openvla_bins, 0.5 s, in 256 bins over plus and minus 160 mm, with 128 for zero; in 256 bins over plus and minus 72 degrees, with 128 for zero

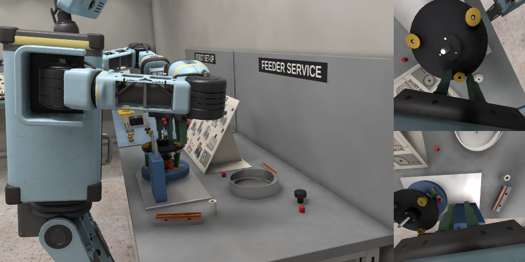R -49 27 1186, 5 97 25, 41 20 -89, 23. L -118 17 1387, 6 97 25, -82 -9 57, 35. Base. Camera 494, -6 -97 -24

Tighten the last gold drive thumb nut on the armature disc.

128 128 128 128 128 128 53 128 128 128 127 126 127 0 128 128 128
